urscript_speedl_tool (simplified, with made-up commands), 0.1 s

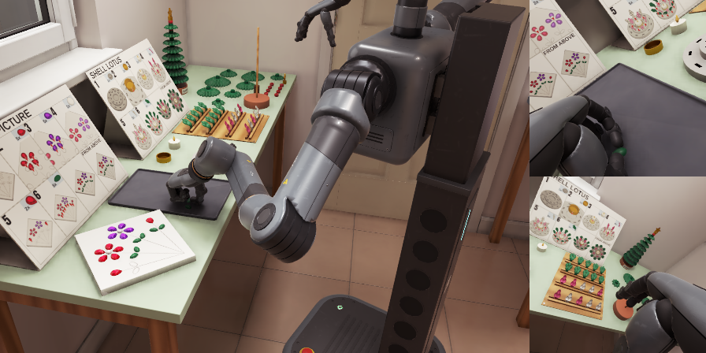R 170 359 1471, 0 100 -1, -83 0 55, 96, tips 17 -13 122, 29 106 123, 6 107 125, -18 107 121. L -183 693 1043, 4 99 14, 92 2 -38, 0, tips 17 -34 107, 25 -56 109, 6 -44 71, -13 -41 62. Camera 1455, 1 50 86, 100 -3 0

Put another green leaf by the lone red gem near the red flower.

right: speedl(in_tool([0.000, 0.000, 0.000, 0.00, 0.00, 0.00]), a=5)
right: rq_move(0)
right: set_thumb([0.000, 0.000, 0.000])
right: set_index([0.000, 0.000, 0.000])
right: set_middle([0.000, 0.000, 0.000])
right: set_ring([0.000, 0.000, 0.000])
left: speedl(in_tool([0.003, 0.001, -0.018, 0.00, 0.00, 0.00]), a=5)
left: rq_move(255)
left: set_thumb([0.000, 0.000, 0.000])
left: set_index([0.000, 0.000, 0.000])
left: set_middle([0.000, 0.000, 0.000])
left: set_ring([0.000, 0.000, 0.000])
